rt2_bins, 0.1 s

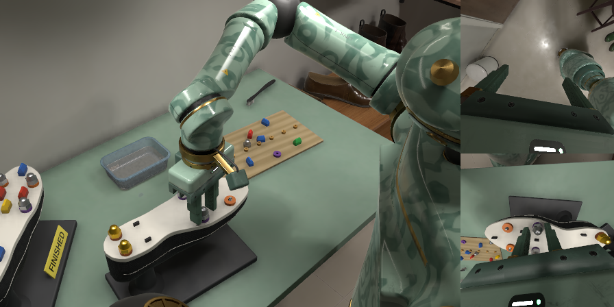R 433 -54 187, 0 1 -100, 39 92 1, 30. L 202 580 300, 0 0 -100, 0 -100 0, 110. Base. Camera 273 466 787, 16 -74 -66, -97 -23 2

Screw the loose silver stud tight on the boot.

0 128 128 128 128 128 129 255 128 128 128 128 128 128 0 128 128 128
